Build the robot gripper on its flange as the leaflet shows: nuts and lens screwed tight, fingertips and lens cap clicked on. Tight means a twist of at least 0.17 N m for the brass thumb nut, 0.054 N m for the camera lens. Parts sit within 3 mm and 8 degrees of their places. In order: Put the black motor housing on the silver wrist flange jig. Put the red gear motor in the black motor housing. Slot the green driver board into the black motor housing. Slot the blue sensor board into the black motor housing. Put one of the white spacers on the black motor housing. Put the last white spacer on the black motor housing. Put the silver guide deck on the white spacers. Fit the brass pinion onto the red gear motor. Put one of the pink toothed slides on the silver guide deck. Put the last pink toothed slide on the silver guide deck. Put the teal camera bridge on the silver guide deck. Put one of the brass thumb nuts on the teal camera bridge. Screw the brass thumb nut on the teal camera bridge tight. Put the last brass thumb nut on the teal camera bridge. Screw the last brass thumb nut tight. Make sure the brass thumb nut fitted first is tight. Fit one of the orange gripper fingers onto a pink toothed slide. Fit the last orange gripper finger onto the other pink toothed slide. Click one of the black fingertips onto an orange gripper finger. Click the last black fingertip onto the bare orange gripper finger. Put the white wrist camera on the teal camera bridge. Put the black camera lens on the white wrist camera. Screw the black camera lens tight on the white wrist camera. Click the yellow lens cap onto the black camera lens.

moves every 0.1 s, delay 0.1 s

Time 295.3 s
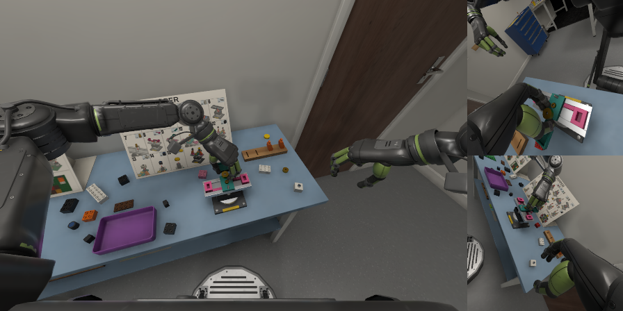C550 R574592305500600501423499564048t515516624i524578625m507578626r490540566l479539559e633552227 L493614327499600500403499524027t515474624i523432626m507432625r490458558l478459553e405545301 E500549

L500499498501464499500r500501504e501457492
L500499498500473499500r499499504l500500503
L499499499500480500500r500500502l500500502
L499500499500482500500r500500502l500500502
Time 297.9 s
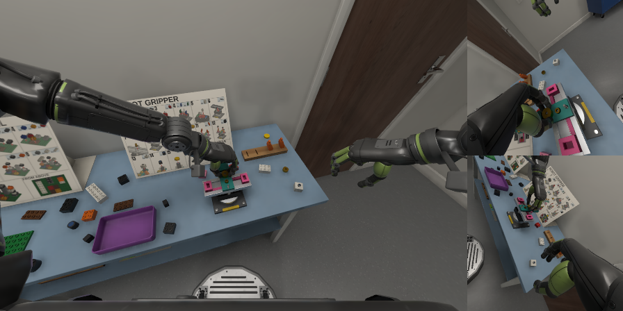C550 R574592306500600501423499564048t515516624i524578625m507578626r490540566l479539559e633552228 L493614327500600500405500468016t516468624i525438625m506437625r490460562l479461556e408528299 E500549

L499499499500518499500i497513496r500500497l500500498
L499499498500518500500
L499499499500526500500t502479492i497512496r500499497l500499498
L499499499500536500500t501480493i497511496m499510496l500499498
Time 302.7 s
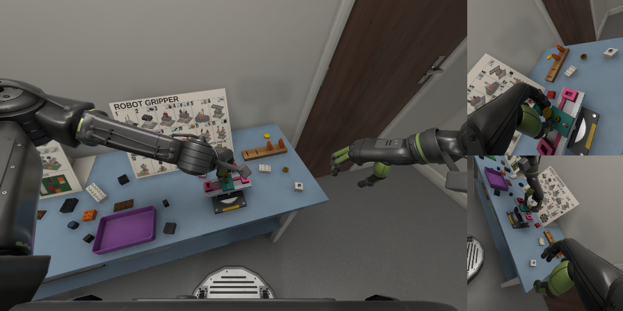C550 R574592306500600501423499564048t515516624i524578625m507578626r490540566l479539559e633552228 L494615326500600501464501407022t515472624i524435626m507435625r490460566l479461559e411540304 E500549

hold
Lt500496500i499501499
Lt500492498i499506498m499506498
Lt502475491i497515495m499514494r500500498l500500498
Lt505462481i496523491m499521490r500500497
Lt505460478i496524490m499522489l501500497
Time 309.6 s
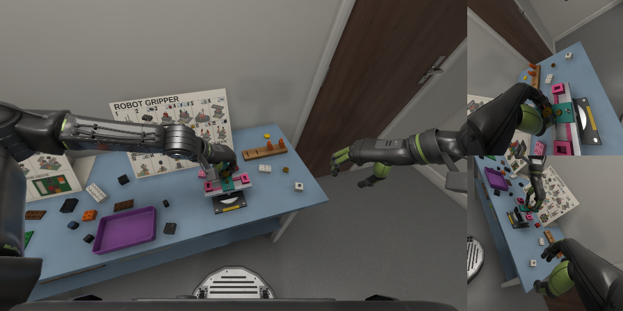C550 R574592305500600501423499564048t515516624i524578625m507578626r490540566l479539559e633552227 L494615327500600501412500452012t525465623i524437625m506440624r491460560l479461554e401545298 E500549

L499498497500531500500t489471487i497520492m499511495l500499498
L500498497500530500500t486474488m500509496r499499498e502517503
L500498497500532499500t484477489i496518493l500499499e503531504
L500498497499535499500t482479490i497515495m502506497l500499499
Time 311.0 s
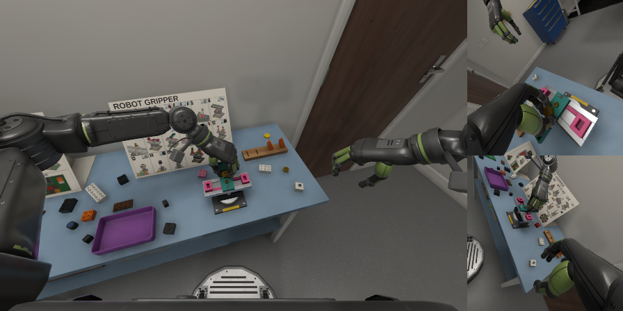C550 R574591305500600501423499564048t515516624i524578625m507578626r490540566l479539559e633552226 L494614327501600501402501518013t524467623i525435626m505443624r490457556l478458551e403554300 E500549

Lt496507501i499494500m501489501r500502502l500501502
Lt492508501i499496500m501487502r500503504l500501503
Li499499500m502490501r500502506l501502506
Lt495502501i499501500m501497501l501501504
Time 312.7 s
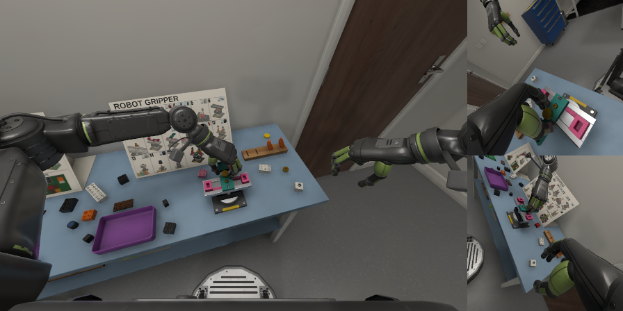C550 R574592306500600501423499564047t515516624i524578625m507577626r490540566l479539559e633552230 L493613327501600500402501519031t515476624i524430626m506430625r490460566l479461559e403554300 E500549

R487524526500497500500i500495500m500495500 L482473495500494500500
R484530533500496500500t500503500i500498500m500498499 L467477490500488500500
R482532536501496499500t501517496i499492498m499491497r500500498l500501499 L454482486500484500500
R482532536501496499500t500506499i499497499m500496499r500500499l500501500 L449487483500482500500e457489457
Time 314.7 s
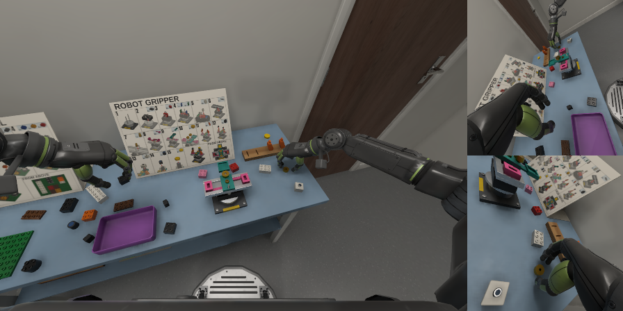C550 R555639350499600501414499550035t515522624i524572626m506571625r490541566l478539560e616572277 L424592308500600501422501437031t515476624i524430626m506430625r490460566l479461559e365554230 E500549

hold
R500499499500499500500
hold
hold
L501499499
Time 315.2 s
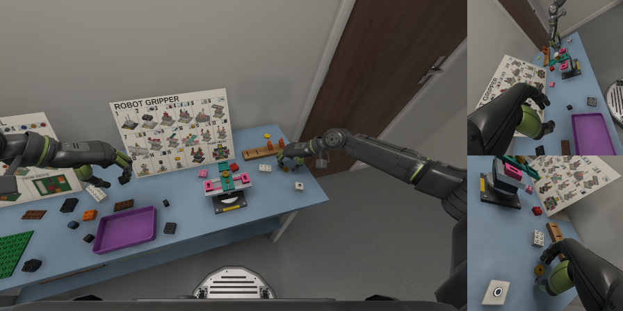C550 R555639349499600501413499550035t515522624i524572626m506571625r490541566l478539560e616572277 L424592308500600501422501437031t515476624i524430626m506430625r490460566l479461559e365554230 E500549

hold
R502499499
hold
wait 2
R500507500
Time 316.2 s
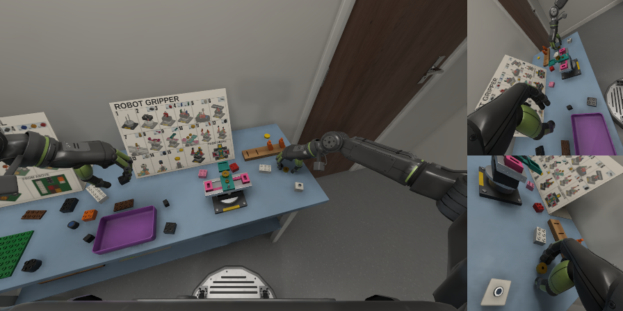C550 R556643350500600500414500551035t515522624i524572626m506571625r490541566l478539560e615574277 L424592308500600501422501437031t515476624i524430626m506430625r490460566l479461559e365554230 E500549

hold
Rt500513500i500487500m500488500
hold
Rt500510500i500490500m500491500
Rt501509497i499495498m500497498r500500499l501500499
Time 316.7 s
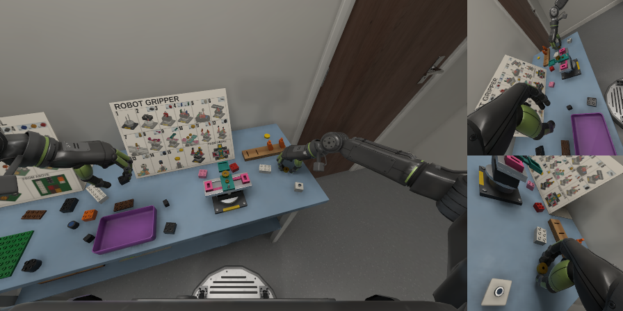C550 R556643350500600501414500551019t515530625i524563626m506563626r490541566l478539560e615573277 L424592308500600501422501437031t515476624i524430626m506430625r490460566l479461559e365554230 E500549

Rt503522492i498491496m500492495r500500497l501500497
Rt504532485i497485493m499486492
Rr500500497
Rt503530487i497482493m499485493r500500497l501500498
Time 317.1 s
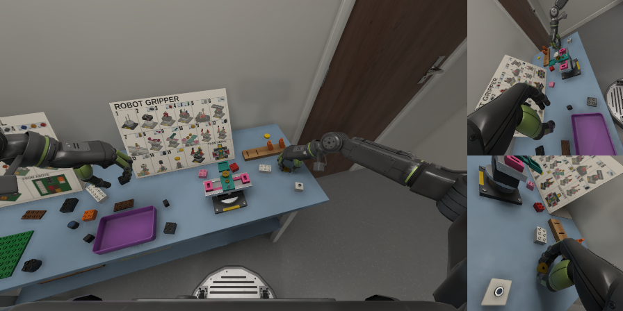C550 R556643350500600501414500551014t515533624i524563625m506563625r490540563l479539557e615573277 L424592308500600501422501437031t515476624i524430626m506430625r490460566l479461559e365554230 E500549

Rl501501498
Rr500500497l500501498
Rr500500497l500500498
R500492499
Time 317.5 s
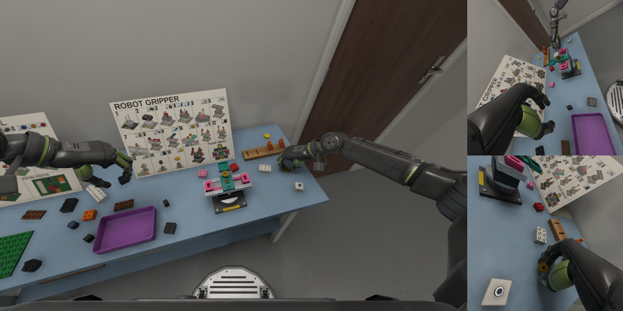C550 R556643350500600501414500551013t514534624i526562625m505561624r490540560l479540555e615573277 L424592308500600501422501437031t515476624i524430626m506430625r490460566l479461559e365554230 E500549

R500481499t505529487m501487494r500501497l500501498e503488501
R496469497500498500500e504486500
R490459493500496500500e504485500
R484455490500493500500i495482493r499501499l500501499e503484501
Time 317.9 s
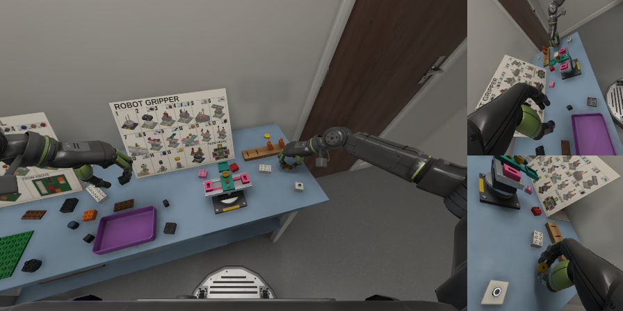C550 R554634349500600501413500549013t514533624i526562625m506561624r490541557l479541552e616568277 L424592308500600501422501437031t515476624i524430626m506430625r490460566l479461559e365554230 E500549

R481454488500492500500e501484503
R478455486500491501500e499484505
R476457484500491501500
R471462482499489500500
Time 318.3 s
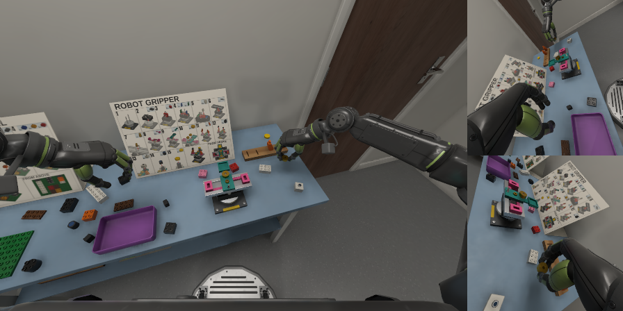C550 R547617345500600501408499539014t515533624i525563625m506561624r490542556l478542551e617563278 L424592308500600501422501437031t515476624i524430626m506430625r490460566l479461559e365554230 E500549

R465470479499487500500
R460479476500485500500
R458487474500484500500
R458494473500483500500e481498519
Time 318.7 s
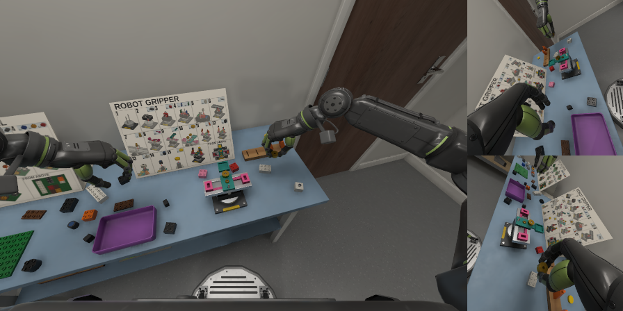C550 R530603335500600501402500518014t515533624i525563625m506561624r490542556l478542551e611559286 L424592308500600501422501437031t515476624i524430626m506430625r490460566l479461559e365554230 E500549

R457497473500483501500m500487495r500501499l500500499e478499520
R457499473499484501500e473501522
R456500473499484500500e471502522
R458502474500485500500e469502521
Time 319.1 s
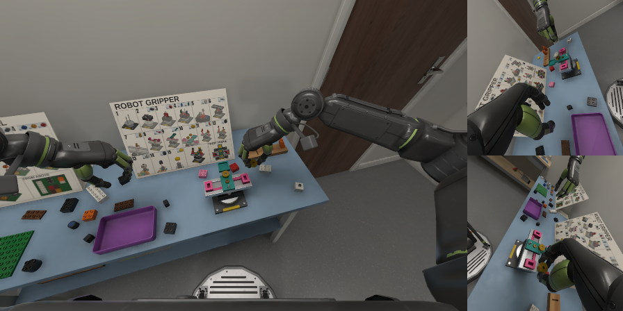C550 R511602323499600500400499493014t515533624i525563625m506562625r490543556l478542551e600559295 L424592308500600501422501437031t515476624i524430626m506430625r490460566l479461559e365554230 E500549

R462505476500486500500
R472510482500489501500
R487514491500495501500
R497513497
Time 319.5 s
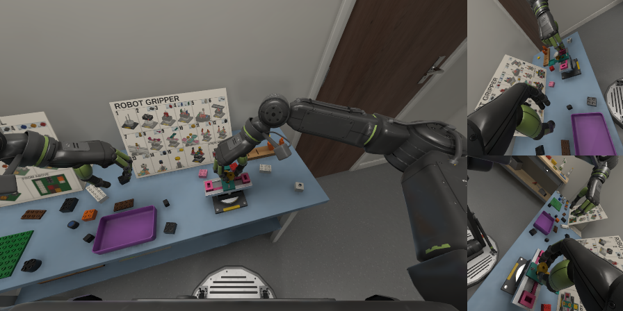C550 R496605315499600500403499475014t515533624i525563625m506562625r490543556l478542551e591561301 L424592308500600501422501437031t515476624i524430626m506430625r490460566l479461559e366554230 E500549

R501508498
R501503499
hold
hold
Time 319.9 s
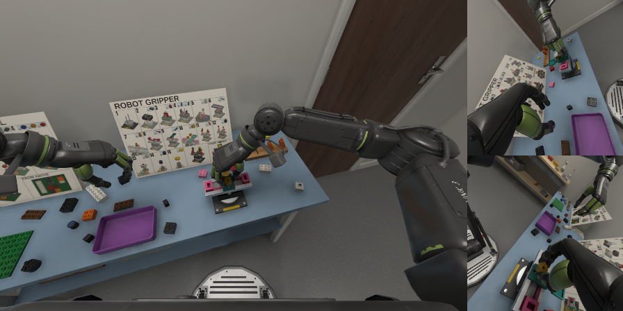C550 R496609315499600500403499475014t515533624i525563625m506562625r490543556l478542551e590563301 L424592308500600501422501437031t515476624i524430626m506430625r490460566l479461559e365554230 E500549

R501499499
hold
hold
hold
R503502499500500501500
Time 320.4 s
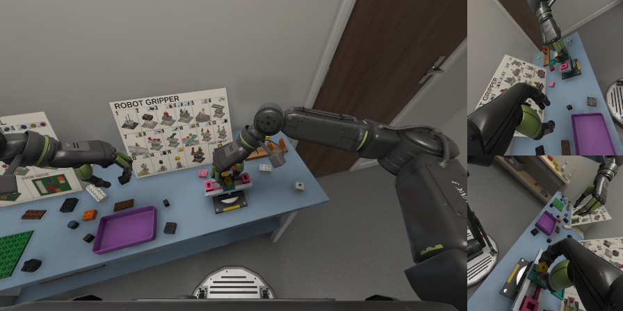C550 R496609315499600500403499475014t515533624i525563625m506562625r490543556l478542551e591563301 L424592308500600501422501437031t515476624i524430626m506430625r490460566l479461559e365554230 E500549

R504505499499500502500
R503505499
R502502499
hold
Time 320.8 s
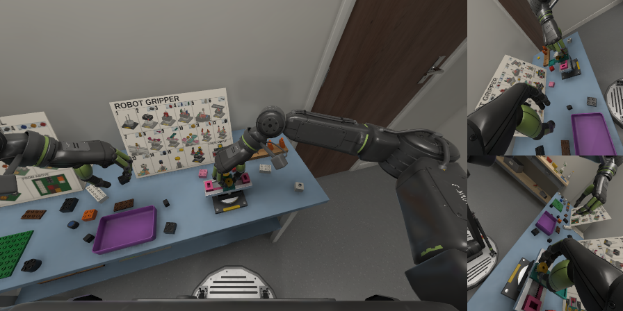C550 R496611315497600499403497475014t515533624i525563625m506562625r490543556l478542551e592565300 L424592308500600501422501437031t515476624i524430626m506430625r490460566l479461559e365554230 E500549

hold
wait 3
R501501499
R501503498
R500504498
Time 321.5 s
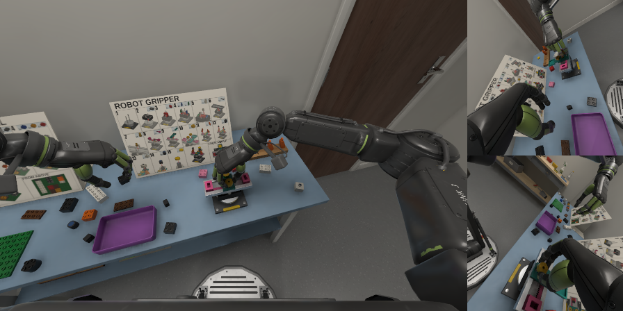C550 R497611315497600499403497475014t515533624i525563625m506562625r490543556l478542551e592565300 L424592308500600501422501437031t515476624i524430626m506430625r490460566l479461559e365554230 E500549

R501504499
R501504499i496480493
R501504499
hold
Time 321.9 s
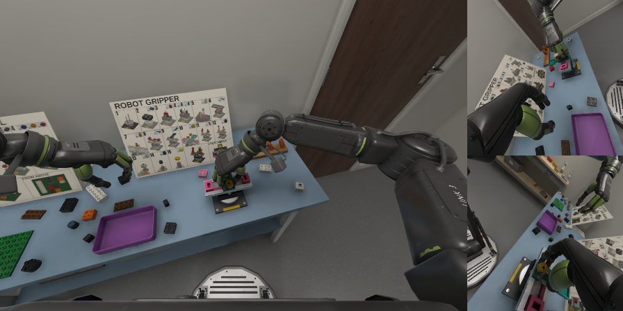C550 R496613314497600499403497475014t515533624i525563626m506562625r490543556l478542551e592566299 L424592308500600501422501437031t515476624i524430626m506430625r490460566l479461559e365554230 E500549

R501500499
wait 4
R502499498
hold
hold
R502500498500517500500t503515495i497490496m500493497
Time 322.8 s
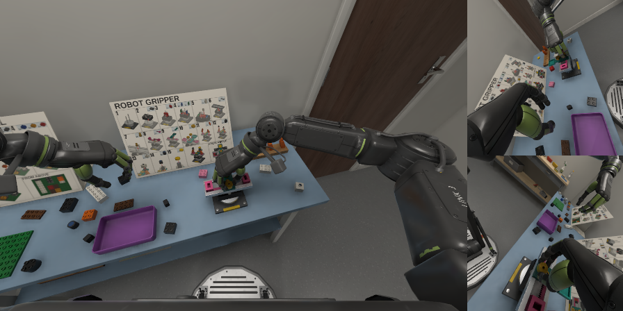C550 R497614314497600499403497475014t515533624i525562626m506562625r490543556l478542551e592566299 L424592308500600501422501437031t515476624i524430626m506430625r490460566l479461559e365554230 E500549

R502500498500534500500t500501500i500500501m500499500
R503500497501541500500t500499500i500501500m500501500e512506491
R503501498501542500500e505515493
R502501498500542500500
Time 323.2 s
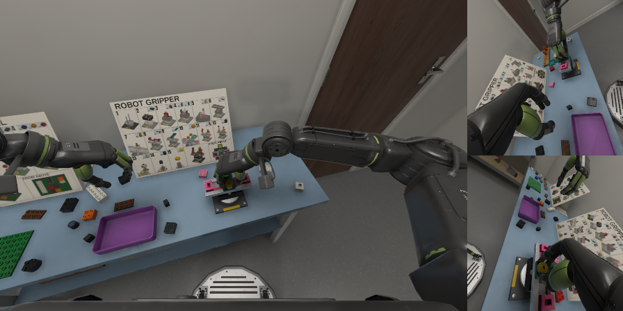C550 R497614314497600500404497529018t514532624i525565626m506565626r490543556l478542551e597568296 L424592308500600501422501437031t515476624i524430626m506430625r490460566l479461559e365554230 E500549

R501501499501545500500
R501500499501548501500t501503500i498494499m500497499r500498510l501497509
R501499498501551501500t502510497i497490497m500494497r500498508l501498507
R500499498501553500500t503518494i497486496m500490496r500499504l501499503
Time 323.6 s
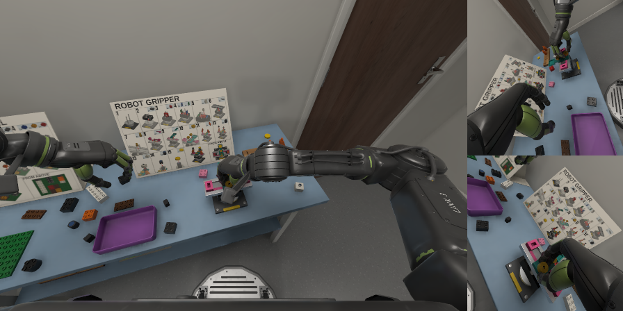C550 R497615314497600501437497578018t514532624i525565626m506565626r490541560l478540555e593573297 L424592308500600501422501437031t515476624i524430626m506430625r490460566l479461559e365554230 E500549

R500499498501554500500t502518494r500500497l501501498e442511517
R500498497501554500500t502517494r500500497e440490519
R499498497501551500500m500492497r500500497l500501498e443462521
R499497498501548499500t503515495i497488496m500493497r500501497l500500498
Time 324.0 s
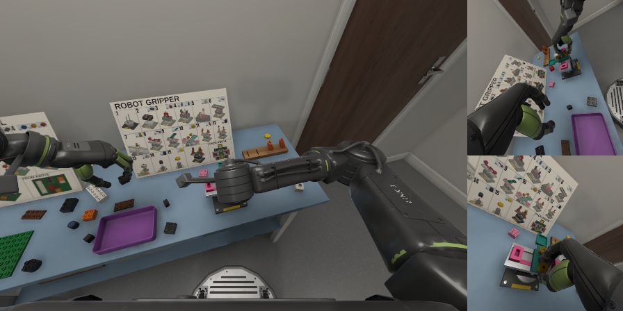C550 R496615313499600503521497598015t514534623i525564626m506563625r490541560l479540555e565571307 L424592308500600501422501437031t515476624i524430626m506430625r490460566l479461559e366554230 E500549

R499497499501545499500t503512496i497489496l500500498
R499497499500541500500t503511497i497490497m500494498r500501498l500501498
R500496499500534501500r500501498l500501498
R500496498500519501500
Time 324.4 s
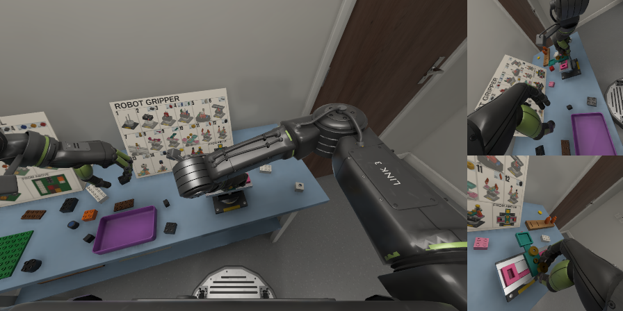C550 R496615313502600503573497568016t514533624i525564626m507564625r490542557l478541552e550554310 L425592308500600501422501437031t515476624i524430626m506430625r490460566l479461559e366554230 E500549

R500497498500506500500i498490497r500501499l500501499
Rt502510497i498491497m499495498
Rt502509498
R501497499500493500500t501506499i499494499m500497499e502492500
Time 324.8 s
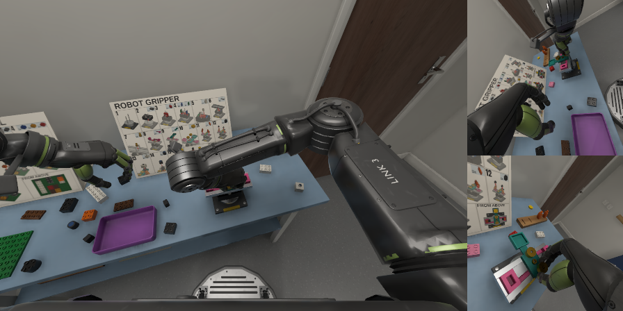C550 R496615313503600503577496564016t514533624i524565626m506564625r490543556l478542551e548553309 L425592307500600501422501437031t515476624i524430626m506430625r490460566l479461559e366554230 E500549

R501497499499473500500t500501500i500498500m501499500e511479500
R501497499499455500500t500499500i500501500m501502500
R501497500499448499500t500497500i500503500m500504500e536476499
R501497500499447499500t500494499i500506499m500505499r500499501l500499501
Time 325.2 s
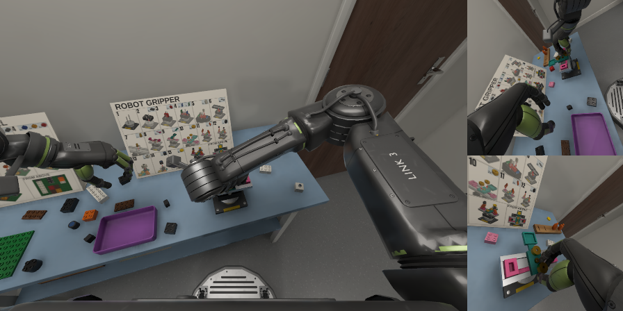C550 R496615314502600502531497595020t514531624i525566626m507566626r490543556l478542551e558544310 L425592308500600501422501437031t515476624i524430626m506430625r490460566l479461559e365554230 E500549

R501497500499447499500t500494499i499504499m500505499r500497503e549483493
R502498501499447499500t501495500i499501499m500502500r500498507l500498503
R502499501499448499500t501498501m500499500l501498506e550489486
R502499500499448500500l501500504
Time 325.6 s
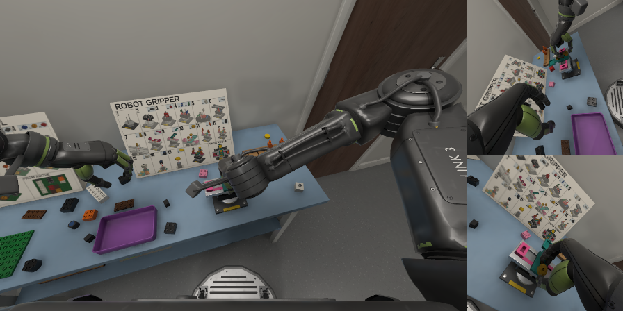C550 R496614314502600502453499588030t515525624i524570625m506570625r490540562l478540554e578538305 L424592308500600501422501437031t515476624i524430626m506430625r490460566l479461559e365554230 E500549

R502500499499452500500i500499500m500499500r500500502l501500502e531485485
R502501500499456500500r500500502l500500502
R501500500499465500500r500500502
R500498501499476501500r500500502
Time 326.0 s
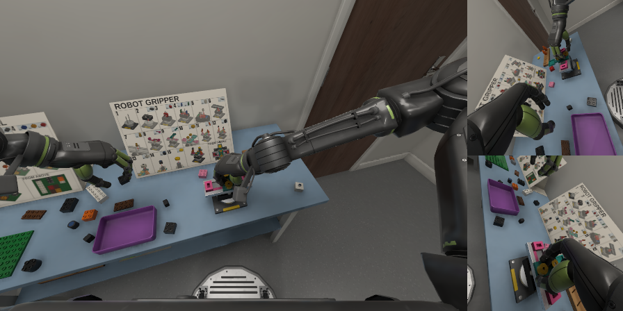C550 R496614313501600502409500542029t515525625i524569625m506569625r490540565l478540558e586529300 L424592308500600501422501437031t515476624i524430626m506430625r490460566l479461559e365554230 E500549

R501499500499482500500l500500501
R502499500499484500500
R501499500500484500500l501500501e498500501
R501500500500484500500
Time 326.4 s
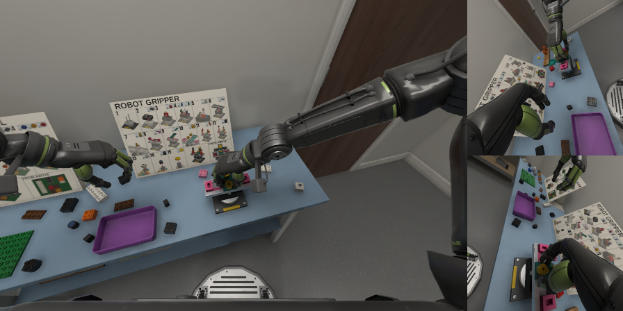C550 R496614314500600501402499518029t515525625i524569625m506569625r490540566l478540559e583523299 L424592308500600501422501437031t515476624i524430626m506430625r490460566l479461559e366554230 E500549

R502501499499480500500e520545507
R502500499499473500500e520559507
R502499499500467500500e509561507
R502499499500461500500e495554508
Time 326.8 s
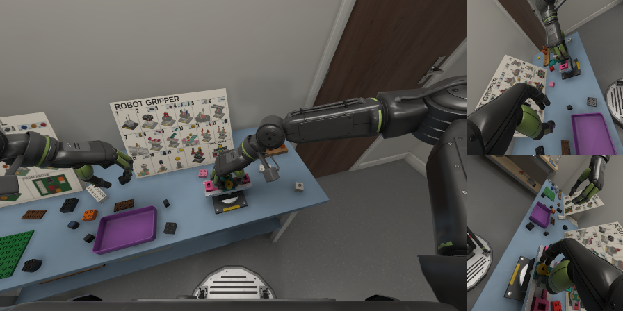C550 R496614314499600500402499480029t515525625i524569625m506569625r490540566l479540559e589545301 L424592308500600501422501437031t515476624i524430626m506430625r490460566l479461559e365554230 E500549

R501500499499454499500
R500500499499449499500
R500499499500447500500e456508514
R500498499500446500500
